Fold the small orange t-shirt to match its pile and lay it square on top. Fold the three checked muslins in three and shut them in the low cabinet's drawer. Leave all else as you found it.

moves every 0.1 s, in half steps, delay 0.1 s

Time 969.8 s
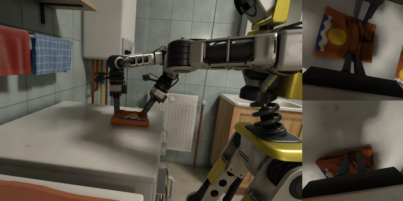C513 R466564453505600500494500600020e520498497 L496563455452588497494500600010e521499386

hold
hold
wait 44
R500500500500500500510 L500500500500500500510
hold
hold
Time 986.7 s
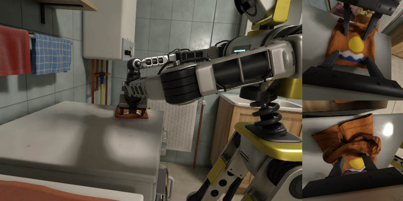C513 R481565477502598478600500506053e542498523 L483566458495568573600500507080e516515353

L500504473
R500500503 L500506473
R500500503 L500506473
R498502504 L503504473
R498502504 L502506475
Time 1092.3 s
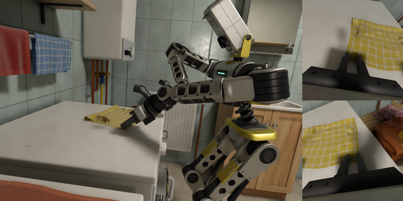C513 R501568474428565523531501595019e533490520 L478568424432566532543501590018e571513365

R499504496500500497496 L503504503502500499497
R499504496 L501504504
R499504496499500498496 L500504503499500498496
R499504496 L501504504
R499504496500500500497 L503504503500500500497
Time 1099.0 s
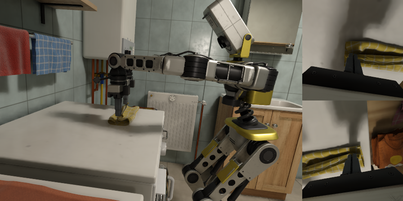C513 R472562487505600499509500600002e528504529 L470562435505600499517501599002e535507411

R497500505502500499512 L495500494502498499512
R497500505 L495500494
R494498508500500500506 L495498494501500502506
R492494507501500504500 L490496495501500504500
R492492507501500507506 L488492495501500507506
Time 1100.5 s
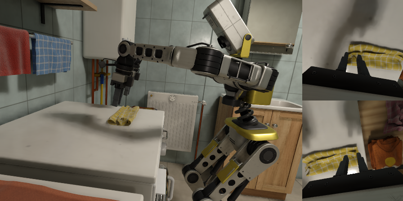C513 R472549489481598502509500600026e529491544 L468549433481598503516500599026e542501396

hold
L500500500
R502500499499504498500 L503500500500498500500
R503504495496518498500 L504504505503482497500
R506510489493534498497 L508510509506466495497
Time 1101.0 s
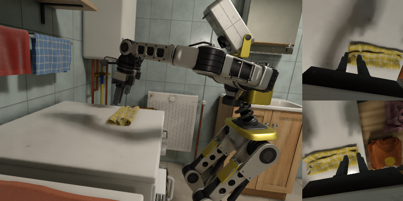C513 R472548489481598502512501599026e529492543 L469548433480598503513499599026e542501396

R511514485492546497500e501496486 L512514514509452495500e498496504
R514516483489556496497 L514516517509442495496
R514516480489564496500 L516516518510436494500
R516520478489568496500 L517520520509432492497
R514520477489572496500 L517520520509428492500
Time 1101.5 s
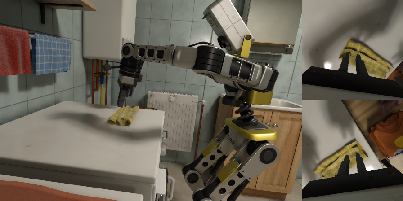C513 R475553485485599502558508581020e529492539 L472552437484599503463491592017e541501397

R517520477488572495495 L518520521510426494500
R517518477489572496500 L517520520510426494500
R514518477490572495500 L516520518509428492496
R514518477490566495500 L516518518506432492500
R513518481493560495497 L514516517505438493500
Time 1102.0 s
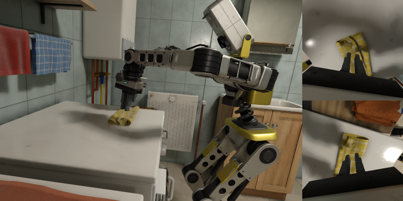C513 R480558478490599501596510526015e529494535 L477558442489599502413490548013e540502399

R511514485495552497500 L513514515505446496500
R511510488496542498500 L510510512503456497500
R505506493499524498500 L505506506502474499500
hold
R500500500500502500500
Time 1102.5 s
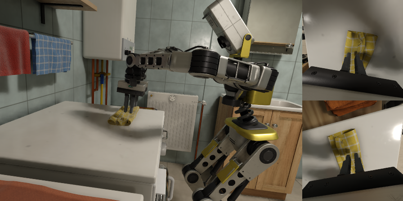C513 R482561475492600501599508489012e529495532 L479561446492600501401492511013e540503400

hold
hold
R500510500 L500510500
R500520500 L500520500
R500526500 L500526500
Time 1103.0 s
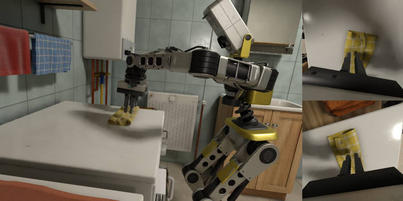C513 R482563475492600501599508488012e529495532 L479563445492600501401492511013e540504400

R500524500500498500500 L500524500
R502524499 L501524502
R500522500500500500507 L500522500499500498506
R497514500 L497514500
R493504501500500500508 L493504501500500500512
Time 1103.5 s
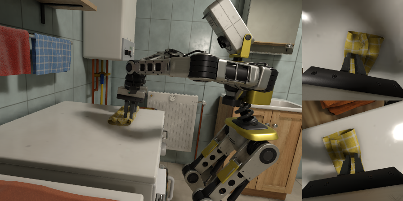C513 R482568475492600501599508489019e528498532 L479568445492600501401492511019e539506400

R493500501 L493500501
R492502499500500500508 L491500502500500500508
R490500501 L491500502
R491500502500500500507 L491500502500500500507
R491500502 L492500499
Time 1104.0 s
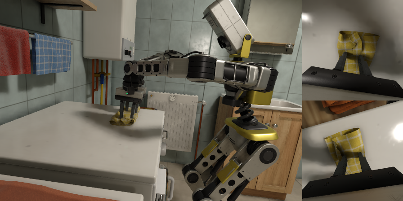C513 R480568476492600501599508489042e528499531 L477568446492600501401492511042e538507402

R490500501500500500508 L492498499500500500508
R490500501 L491498502
R493500501500500500507 L491500502500500500507
R493500501 L493500501
R492500499500500500508 L492498499500500500508
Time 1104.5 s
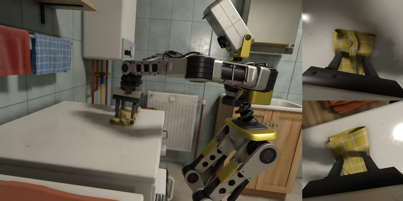C513 R477568476492600501599508489057e528501529 L475568446493600501401493511057e537507404

R490498501 L490498501
R491498502500500500507 L491500502500500500507
R491500502 L491500502
R492500499500500500508 L490500501500500500508
R490500501 L492498499
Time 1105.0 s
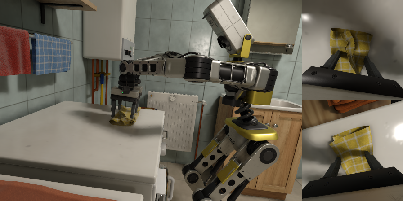C513 R475568476493600500599508489080e528502527 L472568446493600501401493511080e537508407

R493500501 L493498501
R496500501
hold
hold
hold
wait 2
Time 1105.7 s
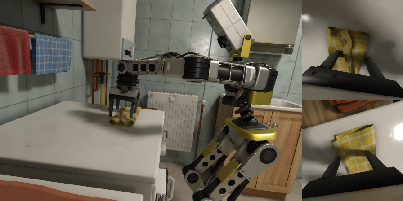C513 R474568476492600500599508489080e528502526 L471568446493600501401493511080e536508408

hold
L500480500501500502500
L502464499501500502482
L512470495
L525492492499500498466
L528502489
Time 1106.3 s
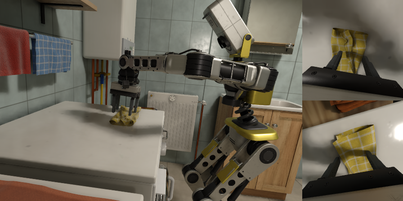C513 R474568476492600500599508489080e528502527 L474563445492600501401492511044e538505404

L529502491500500497482
L529502491
L531502489500500497483e512492474
L531502489e510488478
R500500500 L526504491500500497500e511494480
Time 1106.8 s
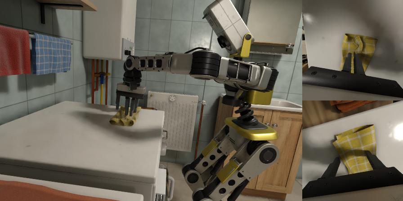C513 R474568476492600500599508489080e528502527 L482563442494600501401494511009e541503397

L516512494
L506520498
L500526500
L498526501500500500509
L496516501
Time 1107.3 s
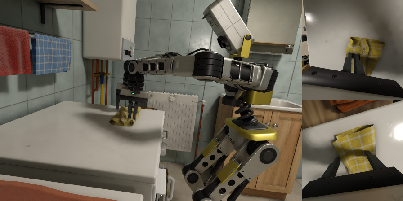C513 R474568476492600500599508489080e528502527 L484569442495600501401495511018e542505396

L493504501500500500508
L490500501
L490500501500500500508
L490500501
L490500501500500500509
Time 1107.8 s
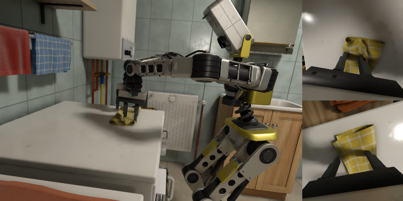C513 R474568476492600501599508489080e528502526 L481569442495600501401495511043e541506397

L490500501
L491500502500500500508
L491500502
L491500502500500500508
L490500501
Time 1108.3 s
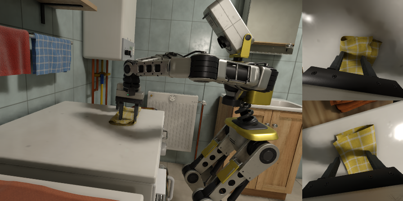C513 R474568476492600500599508489080e528502526 L479569443495600501401495511059e539506400

L490500501500500500509
L490500501
L490500501500500500508
L490500501
L490500501500500500509
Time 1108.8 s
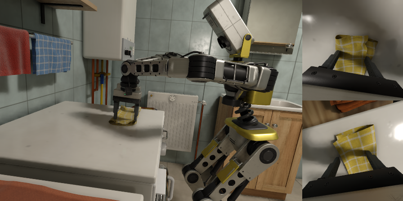C513 R474568476492600501599508489080e528502526 L476569443495600501401495511076e538507402

L490500501
L491500502498500501508
L491498502
L492498499
L494500500
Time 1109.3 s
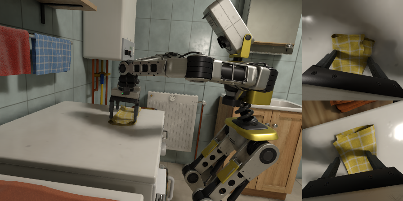C513 R474568476492600500599508489080e528502527 L474568443495600500401495511093e537507405

hold
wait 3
R500502503 L498502501
R501502510 L501502510
R501500520 L503500521
R502500527 L502500527
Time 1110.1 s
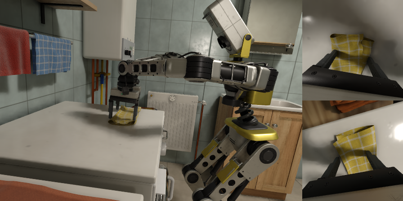C513 R474568478492600501599508489080e528502529 L474569444495600500401495511093e537507406

R502500527 L502500527
R504500526 L504502526
R504500526 L504502526
R504500526 L502500527
R503500524 L502500527
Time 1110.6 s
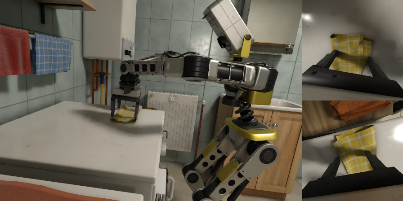C513 R475568485492600500599508489080e527500537 L474569452495600500401495511093e536507410

R503500524 L503502524
R502500527 L503500524
R504500526 L502500527
R503500524 L503502524
R500500516 L502500514
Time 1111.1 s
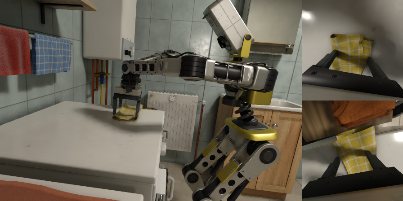C513 R476568492492600500599508489080e528498544 L475569459495600500401495511093e535507415

hold
R500500500
hold
R500496500 L500498500
R500478500 L499480498
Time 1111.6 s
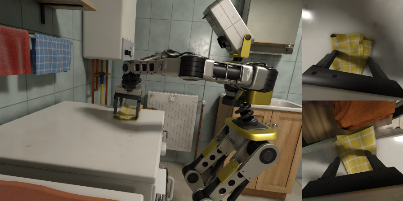C513 R476568493492600501599508489080e528498545 L475569460495600500401495511093e534507415

R500460500 L499460498
R500450500 L500448500
R500452500501496502496 L503452500500502500495
R500470497501478504500 L510470496500510503500
R500488494501458510493 L521488490497518505492
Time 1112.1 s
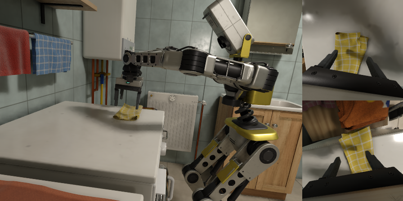C513 R476557493490599500599510500069e529493545 L477557459493600500402493516080e535502414

R499496493502442514500 L528494486495526507500
R499494490503432516493e506488522 L534494484494530508491
R499494490506424519500 L537494481494534508500
R501496489507418523492 L538494480492536509490
R501496489508414525500 L543494479489538509500
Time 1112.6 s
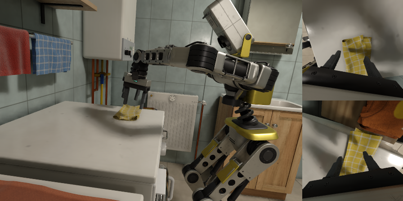C513 R476556490476597493578524557054e530491552 L485556455485599498410488542061e540498401

R502494487512412526492 L545492479487540509490
R501492486516412528500 L545492479485540507500
R501492486516412528492 L544494478484538506490
R499492487516416531500 L544494478484536506500
R502494487518420532494e508496525 L543494479483536504493
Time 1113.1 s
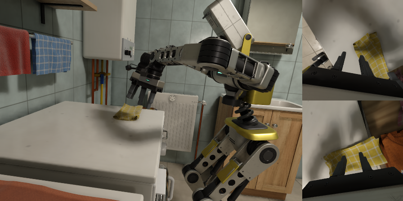C513 R476554486460589478496522598032e532491560 L499554449475596491435490576034e546495391

R504494489519426531500 L538492480484532503500
R502494490518434530496 L535494483486528502494
R501496492515444524500 L529494485486526502500
R501496492513454521500 L524496487489520502500
R500498494506474513500 L515498493493512501500
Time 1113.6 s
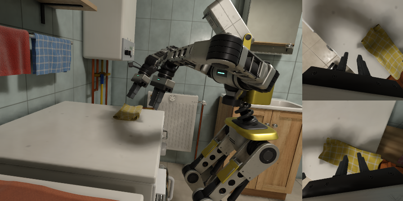C513 R476552484454583468446502584028e533491565 L506552445470594486454499589028e550493386

R502500499 L506500498497504500500
R500500500500498500500 L500500500
hold
hold
R500500500500502500500 B500500499
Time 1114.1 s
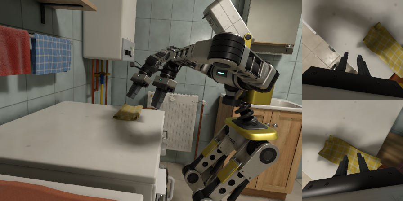C513 R477552484454582467442500581028e533491565 L507552444470594485456500590028e550493386

B500500494
R500500500 B500500483
B500500470
R500500503 L500500503 B500500459
R500500503 B500500449
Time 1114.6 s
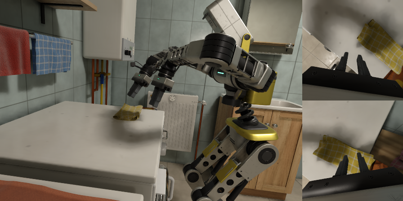C513 R477552495451582471449500586028e540491572 L504552454469594488463500593028e542493392

R500500503 B500500440
B500500433
R501500502 L500500503 B500500428
B500500424
B500500423
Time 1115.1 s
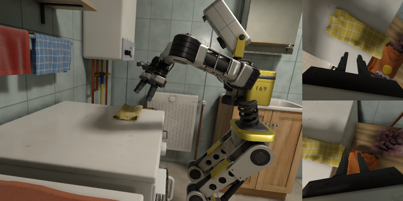C513 R485552535445582486476500597028e565491589 L499552487466594497491500600028e521493414

B500500423
R500500500 B500500426
B500500431
B500500438
B500500445
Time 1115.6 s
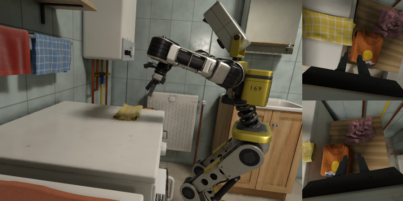C513 R501552565443582500500500600028e594491599 L503552515467594505515500599028e505493443

L499500498 B500500455
R499500498 B500500466
B500500478
L500500497 B500500489
R497500497
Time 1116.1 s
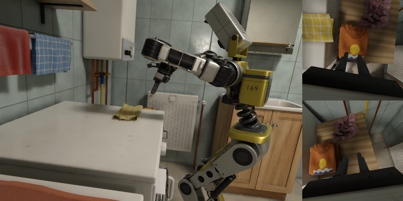C513 R511552578444582506511500599028e607491600 L507552528467594509526500596028e501493455

L499500498
B501500501
hold
B502500500
B503500500
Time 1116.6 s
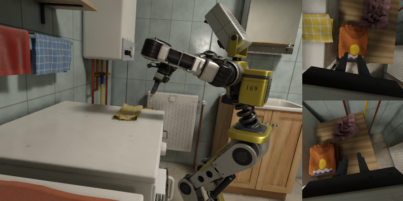C513 R510552577444582506511500599028e606491601 L507552528467594509526500596028e500493455

B503500500
B503500500
B503500500
B504500500
B504500500
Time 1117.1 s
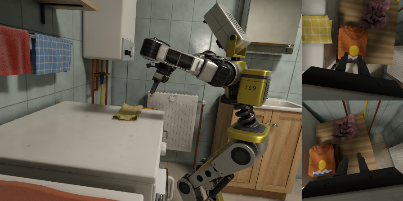C513 R508552578444582506511500599028e605491602 L505552529467594509526500597028e499493456

B498500503
B493501508
B492501510
hold
hold
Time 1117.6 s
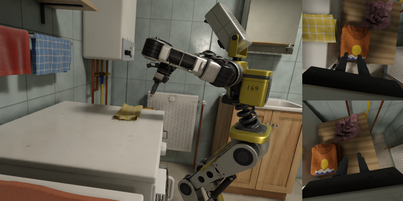C513 R508552574443582505509500600028e604491600 L506552525467594508524500597028e501493452

hold
hold
hold
hold
hold
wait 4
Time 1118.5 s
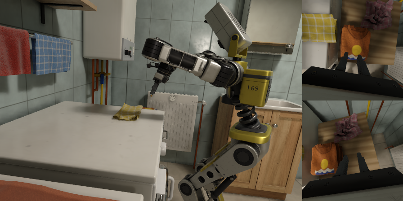C513 R508552575444582505509500600028e604491600 L506552525467594508524500597028e501493452

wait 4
B498500500
B496500500
B495500500
B495500500
B501500499
B503500494
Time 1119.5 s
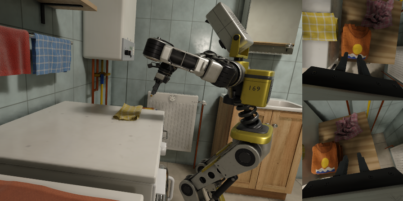C513 R510552574443582505509500600028e605491599 L508552524467594508524500597028e503493452

B502500485
B500500474
R503498500 L503498500 B500500463
B500500453
B500500445
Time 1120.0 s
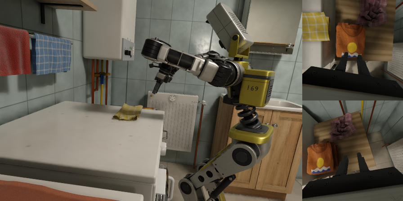C513 R520552586444582511520500598028e618491600 L512552537468594512535500594028e499493465

R503500500 L501500502 B500500438
R501500502 B500500431
R501500502 L501500502 B500500426
B500500423
B500500421
